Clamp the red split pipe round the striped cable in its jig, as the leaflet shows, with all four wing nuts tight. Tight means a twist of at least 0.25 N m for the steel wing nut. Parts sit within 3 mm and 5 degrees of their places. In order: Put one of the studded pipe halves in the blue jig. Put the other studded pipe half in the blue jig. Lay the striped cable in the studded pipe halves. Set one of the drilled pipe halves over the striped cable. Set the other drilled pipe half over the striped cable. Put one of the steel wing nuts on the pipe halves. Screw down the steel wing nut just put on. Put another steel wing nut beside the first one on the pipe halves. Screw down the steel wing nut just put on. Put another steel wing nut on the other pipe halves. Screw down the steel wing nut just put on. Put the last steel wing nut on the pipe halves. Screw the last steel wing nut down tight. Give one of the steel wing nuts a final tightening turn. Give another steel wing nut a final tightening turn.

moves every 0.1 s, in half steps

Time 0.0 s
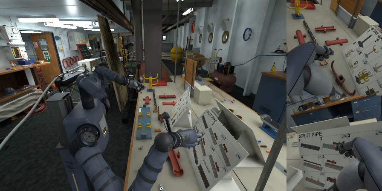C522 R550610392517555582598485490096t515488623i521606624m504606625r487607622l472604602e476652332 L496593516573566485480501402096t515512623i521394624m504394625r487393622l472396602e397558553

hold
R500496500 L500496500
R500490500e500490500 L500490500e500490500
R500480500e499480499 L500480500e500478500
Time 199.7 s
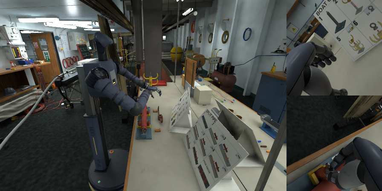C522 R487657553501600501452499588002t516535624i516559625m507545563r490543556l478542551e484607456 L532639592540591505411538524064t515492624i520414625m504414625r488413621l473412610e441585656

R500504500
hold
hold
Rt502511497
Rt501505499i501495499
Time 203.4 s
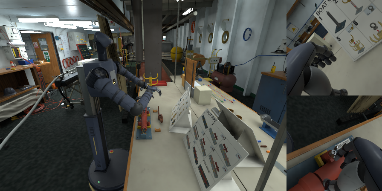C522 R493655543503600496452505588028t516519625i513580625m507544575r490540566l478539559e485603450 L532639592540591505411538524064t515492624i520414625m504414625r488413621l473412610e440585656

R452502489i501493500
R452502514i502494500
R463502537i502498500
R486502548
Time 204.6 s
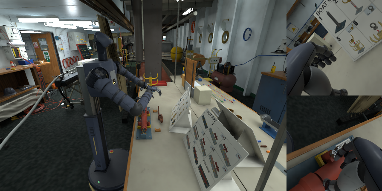C522 R493656543503600496452505588027t516519625i513579625m507544575r490540566l478539559e484604450 L532639592540591505411538524064t515492624i520414625m504414625r488413621l473412610e440585656

R449502492i501493500e493504482
R452502517i502494500
R467502538
R492500548
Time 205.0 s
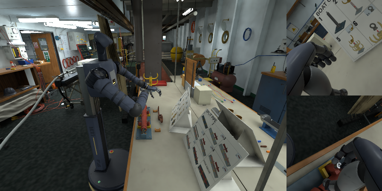C522 R485656547503600496452505588022t516519625i516569625m507544574r490540566l478539559e484605451 L532639592540591505411538524064t515492624i520414625m504414625r488413621l473412610e441585656

R518500547i500504501
R538500527i499505501
R548500503i499506501
R544500479i499504500
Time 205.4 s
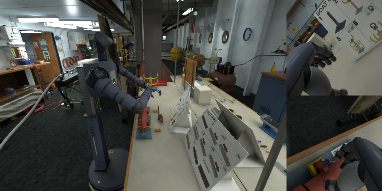C522 R493656551503600496452505587026t516519625i515576626m507544575r490540566l478539559e486605458 L532639592540591505411538524064t515492624i520414625m504414625r488413621l473412610e441585656

R528500458i499501500
R504500451
R479502456i500495500
R460502475i501493499
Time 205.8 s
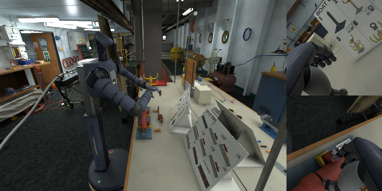C522 R493656543503600496453505588028t516519625i513579626m507544575r490540566l478539559e484604450 L532639592540591505411538524064t515492624i520414625m504414625r488413621l473412610e440585656

R451502496i502492499
R453502518i502495499
R469502540
R494500548i500503501
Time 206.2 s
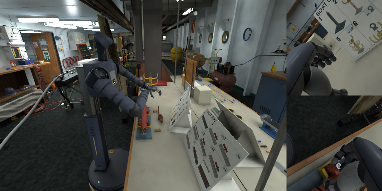C522 R485656547503600496452505588022t516519625i516569624m507544574r490540566l478539559e483606451 L532639592540591505411538524064t515492624i520414625m504414625r488413621l473412610e441585656

R523500545i499505501
R538500521i499506501
R541500493i499506501
R530496482
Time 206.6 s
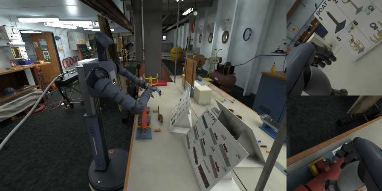C522 R492656550503600495452505587026t516519625i515577626m507544575r490540566l478539559e485605457 L532639592540591505411538524064t515492624i520414625m504414625r488413621l473412610e441585656

R516488487i499500500
R501478499
R490470507i500495500
R483476511i500496500
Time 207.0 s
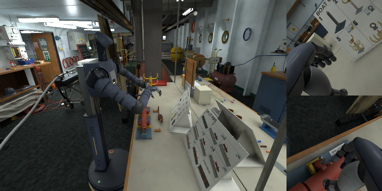C522 R492651551503600496452505588026t516519625i515576626m507544575r490540566l478539559e486604456 L532639592540591505411538524064t515492624i520414625m504414625r488413621l473412610e441585656

R480486511
R486494508e504494504
R494498503
hold
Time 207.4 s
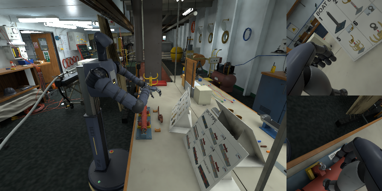C522 R490650552503600496452505588025t516519625i515575626m507544575r490540566l478539559e487603457 L532639592540591505411538524064t515492624i520414625m504414625r488413621l473412610e441585656

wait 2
Rt499499500i500502500m500500501
Rt499492501i501510501m499498511r500500503l501500502
R500500500t499481501i502517501m498513534r499503528l502496514
Rt500476499i505525499m497542547r497531552l499512540
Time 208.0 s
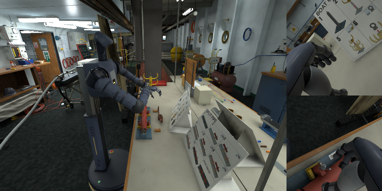C522 R490650552503600496452505588045t515507626i516588627m505547597r489538582l480536568e487603457 L532639592540591505411538524064t515492624i520414625m504414625r488413621l473412610e441585656

Rt501477497i505521497m498556537r495556551l494544546
Rt501485497i504514497m499546517r498564527l491566528
Rm500524502r500536505l492555504
Ri501502500m500513500r502516498l499525494
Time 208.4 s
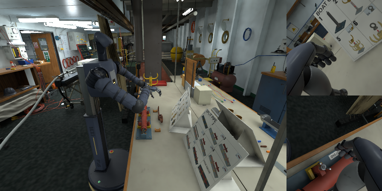C522 R490650552503600496452505588096t515488623i521606624m504600625r487601622l471600605e487603457 L532639592540591505411538524064t515492624i520414625m504414625r488413621l473412610e441585656

Rr501506499l501508496
hold
R493498499501498501500t500514501i500487501m500488500r500491500l500492503
R480494497506494503500t500517501i500488501m500488500r500489500l500491504
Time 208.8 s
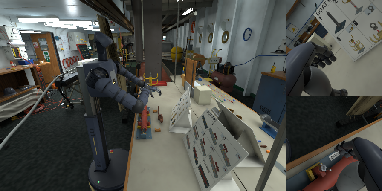C522 R489650552502600497451504587089t516495624i521598626m504600625r488600622l472598606e487603457 L532639592540591505411538524064t515492624i520414625m504414625r488413621l473412610e441585656

R475498494507492504500t499516501i500488500m500488500r500489500
R479508496506494503500t499513500i500489500m500488500r500489500l500493502
R489510497503498503500t500514500i500487500m500488500r500489500l500486502
R496506499t500513500i500487500m500488500r500489500l500484501
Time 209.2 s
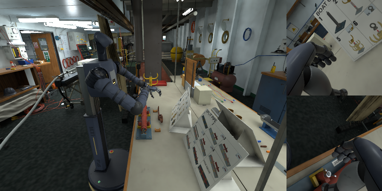C522 R485651551500600500448500585056t515513624i521583625m504584625r488586622l472584609e485605455 L532639592540591505411538524064t515492624i520414625m504414625r488413621l473412610e441585656

Rt500511500i500488500m500488500r500489500l500487500
Rt500509500i500488500m500488500r500488500l500489500
Rt500508500i500488500m500488500r500488500l500494500
Rt500502500i500499500m500496500l500497500
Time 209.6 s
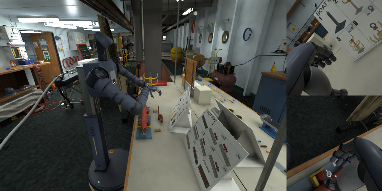C522 R485651551500600500448500585031t515524624i521569625m504570625r488572622l472571609e485605455 L532639592540591505411538524064t515492624i520414625m504414625r488413621l473412610e441585656

Rt501506499i500496499m500498499r500492500l500497500
Rt500501500i500497500m500497500r500496500l500497500
Rt500503500m500495500r500496500
Rt500502501
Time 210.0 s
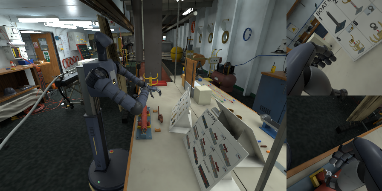C522 R485651551500600500448500585025t515526624i521566625m504567625r488566622l472568609e485605455 L532639592540591505411538524064t515492624i520414625m504414625r488413621l473412610e441585656

Rt501510498i500496499m500498499
Rt500501500i500499500m500499500
hold
Rt499496501
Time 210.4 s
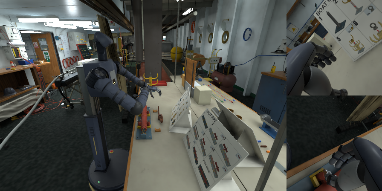C522 R485651551500600500448500585021t515529624i521565625m504565625r488566622l472568609e485605455 L532639592540591505411538524064t515492624i520414625m504414625r488413621l473412610e441585656

Ri500501500
R500506500
R500520500500498500500
R499530499
R499528499
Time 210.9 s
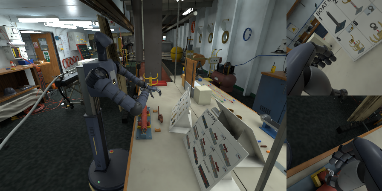C522 R485655551500600500447500585022t515528624i521565625m504565625r488566622l472568609e484606456 L532639592540591505411538524064t515492624i520414625m504414625r488413621l473412610e441585656

R501520499
hold
hold
hold
Rt500505500i500496500m500495500r500494500l500495500
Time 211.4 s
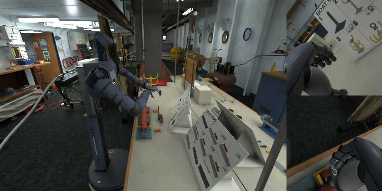C522 R485657551500600500447500585022t515528624i521565625m504565625r488566622l472568609e483607456 L532639592540591505411538524064t515492624i520414625m504414625r488413621l473412610e441585656

hold
Rt500505500i500495500m500495500r500494500l500495500
Rt500504500i500495500m500495500r500494500l500495500
Rt500504500i500495500m501500500r500494500l500495500
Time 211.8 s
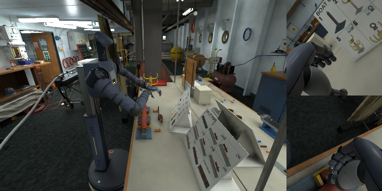C522 R485657551500600500447500585012t515533624i521560625m504560626r488559622l472562609e483607456 L532639592540591505411538524064t515492624i520414625m504414625r488413621l473412610e441585656

Rt500504500i500495500r500494499l500495500
Rt500505500i500495500m500501499r500495499l501495500
Rt500505500i500495500r500499499l501495500
Rt500505500i500494500l500496500
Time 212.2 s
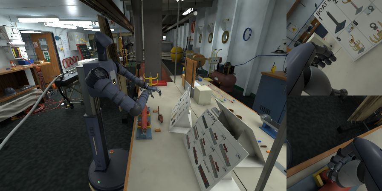C522 R485657551500600500447500585005t515538625i521555626m504561625r487555622l472556609e483607456 L532639592540591505411538524064t515492624i520414625m504414625r488413621l473412610e440585656

Rt500504499i500497499m500499500r500498499l500498500
Rt501515494i499491496m500496499
Rt503525488i499486493m501493498r501496498
Rt503528486i499483492m501493497r501495498
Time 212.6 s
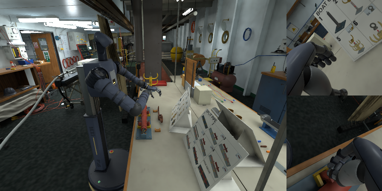C522 R485657551500600500447500585001t515541624i521555626m504559625r487555622l472554609e483607456 L532639592540591505411538524064t515492624i520414625m504414625r488413621l473412610e440585656

Ri499482492m501493497
Rm500493497l500499500
R499500499
Rt503521490i494493497
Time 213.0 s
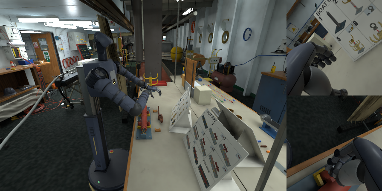C522 R485657551500600500447500585000t515545623i526546623m504559624r488552621l472553609e483607455 L532639592540591505411538524064t515492624i520414625m504414625r488413621l473412610e441585656

R499500501500516500500t502513494i495497498m500494498r500499500
R497500506500544500500t501508497i495499499m501495499
R501502507499564499500t501504498i497499499m501498500r500501501
R504502507499570499500t502505498
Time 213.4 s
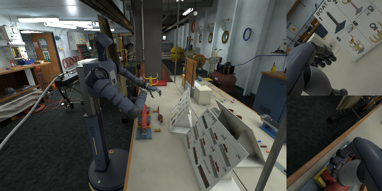C522 R484657552500600500473500596000t513545622i521550624m504559624r488551621l472553609e480610452 L531639592540591505411538524064t515492624i520414625m504414625r488413621l473412610e441585656

R506502508500570500500t503506498i499496499
R508500508501572499500t504508497m500497499r500499499
R510500507500572497500t504509497r500498499
R511500506499572499500t504511497m500496499
